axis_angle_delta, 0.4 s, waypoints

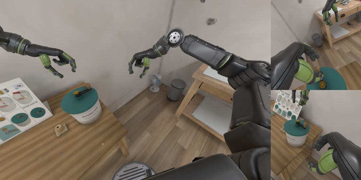R 486 -127 334, -19 35 -92, 69 71 12, 41, tips 15 19 124, 23 74 125, 6 75 126, -10 40 66, -21 39 60. L 525 188 371, -22 -25 -94, -47 88 -12, 39, tips 15 -20 124, 24 -74 125, 6 -74 125, -10 -40 66, -21 -39 59. Base. Camera 102 -21 620, 68 -18 -72, -25 -97 0

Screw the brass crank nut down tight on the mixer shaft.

right position: -0.2 -0.8 0.2; rotation: -0.69 0.24 0.68 0.6; gripper: 4.1; thumb: 0.0 0.0 0.0; index: 0.0 0.1 0.0; ring: 0.0 0.0 0.0; little: 0.0 0.0 0.0
left position: -2.7 -4.2 -1.4; rotation: -0.16 0.20 0.97 14.9; thumb: -0.1 0.0 0.0; middle: 0.0 0.0 0.0; ring: 0.0 0.0 0.0; little: 0.0 -0.1 -0.1
base: 0.0 0.0 0.0
